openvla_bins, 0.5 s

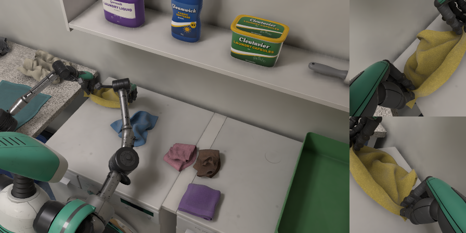R -231 -73 1676, -1 68 73, 2 -73 68, 0, tips 15 37 125, 21 52 126, 3 50 126, -13 47 122, -28 49 109. L -407 -121 1719, 1 69 73, -63 57 -53, 0, tips 14 -38 125, 22 -52 126, 2 -50 125, -13 -47 121, -27 -49 109. Base. Camera 2066, 0 -69 -72

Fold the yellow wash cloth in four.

120 123 84 128 132 133 0 128 128 128 128 128 128 128 128 128 128 128 128 128 128 128 118 118 88 128 131 131 0 127 127 128 128 130 127 128 129 128 128 128 128 128 128 128 128 128 128
